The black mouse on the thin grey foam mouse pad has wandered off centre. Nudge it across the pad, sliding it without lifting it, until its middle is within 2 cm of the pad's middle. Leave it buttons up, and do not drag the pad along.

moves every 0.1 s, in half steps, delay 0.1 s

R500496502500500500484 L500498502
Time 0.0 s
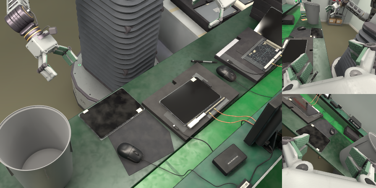C551 R441707441567555451457476413112e376703563 L574698521421547462442460571112e598713632

R506500497e507512489
R513506488498500502470e517530478
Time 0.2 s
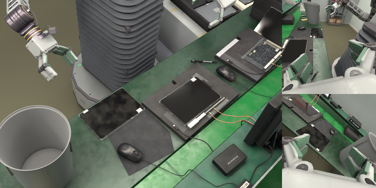C551 R442707441567555451456476413106e376703563 L574698521421547462442460571112e598713632

R526512470499502504500e513530458
R542520454499502506484e500516437
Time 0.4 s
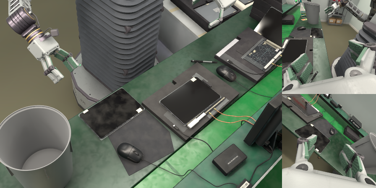C551 R445709438566556450456475414081e379707558 L574698521421547462442460571112e598713632

R555528440499502508500
R563532431499504510476
